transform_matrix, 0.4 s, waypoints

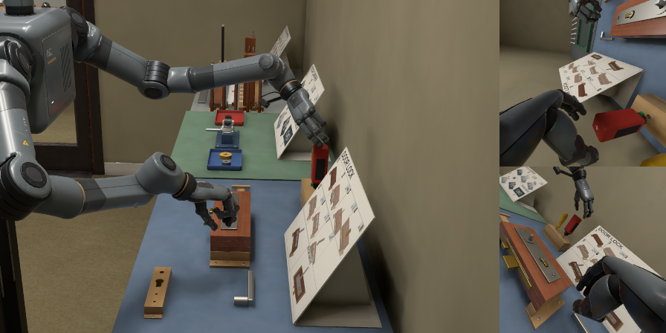R 514 -95 136, 25 12 -96, 86 42 28, 16, tips 17 31 124, 25 63 125, 6 63 125, -13 40 66. L 775 216 257, 70 1 -71, 0 100 1, 61, tips 17 -8 124, 27 -85 125, 6 -86 124, -13 -40 67. Base. Camera 586 -1481 826, 0 93 -37, 100 1 3
right matrix: -0.435 0.865 0.252 0.514 0.901 0.418 0.118 -0.095 -0.004 0.279 -0.960 0.136; gripper: 0.016; thumb: 0.017 0.031 0.124; index: 0.025 0.063 0.125; middle: 0.006 0.063 0.125; ring: -0.013 0.040 0.066
left matrix: -0.711 0.002 0.703 0.775 0.009 1.000 0.006 0.216 -0.703 0.010 -0.711 0.257; gripper: 0.061; thumb: 0.017 -0.008 0.124; index: 0.027 -0.085 0.125; middle: 0.006 -0.086 0.124; ring: -0.013 -0.040 0.067
base: 0.000 0.000 0.000

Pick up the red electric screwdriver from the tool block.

right thumb: 0.017 0.030 0.124
left matrix: -0.712 -0.022 0.702 0.771 -0.020 1.000 0.011 0.217 -0.702 -0.007 -0.712 0.210; gripper: 0.060; index: 0.027 -0.086 0.125
